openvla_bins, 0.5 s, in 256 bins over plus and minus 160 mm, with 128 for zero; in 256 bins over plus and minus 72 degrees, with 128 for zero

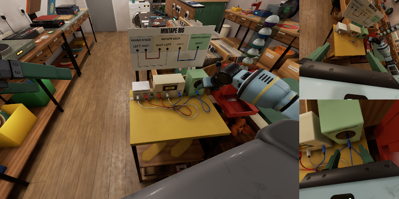R 321 -72 731, -8 18 98, 99 -8 9, 56. L -212 -37 256, 41 -11 91, 89 -17 -42, 110. Base. Camera 1403, 0 -71 -70

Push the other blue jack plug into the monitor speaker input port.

151 132 65 128 128 128 255 128 128 128 128 128 128 255 128 128 128
